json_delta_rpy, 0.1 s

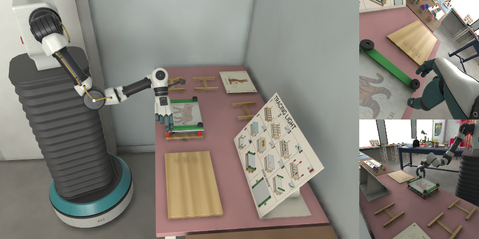R 407 -475 82, -1 -1 -100, -21 -98 1, 63, tips 16 7 125, 25 84 126, 6 86 126, -10 41 63, -21 39 56. Base. Camera 51 -1410 906, 32 71 -62, 91 -40 1

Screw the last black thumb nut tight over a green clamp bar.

{"arm": {"position": {"x": -3.0, "y": 3.9, "z": 9.3}, "rotation": {"roll": -0.7, "pitch": 0.0, "yaw": 2.8}, "grip": 0.73, "thumb": {"thumb_x": 1.4, "thumb_y": 5.4, "thumb_z": 2.1}}}
